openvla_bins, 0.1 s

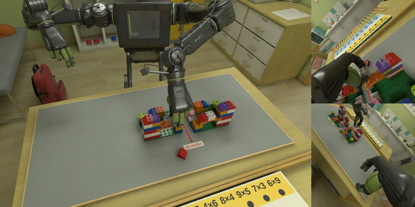R -367 -179 817, -1 69 72, 62 57 -54, 48, tips 15 15 124, 24 78 126, 6 78 125, -10 40 66, -22 39 59. L 67 58 723, -1 71 70, -23 -68 69, 25, tips 15 -28 124, 23 -69 125, 6 -69 125, -10 -43 56, -22 -42 51. Base. Camera 673, 1 -70 -71

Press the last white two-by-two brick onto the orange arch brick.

127 128 128 129 128 127 128 128 128 128 128 128 128 128 128 128 128 128 128 128 128 128 122 128 132 128 126 127 28 128 128 128 128 128 128 128 128 128 128 128 128 128 128 128 128 128 128
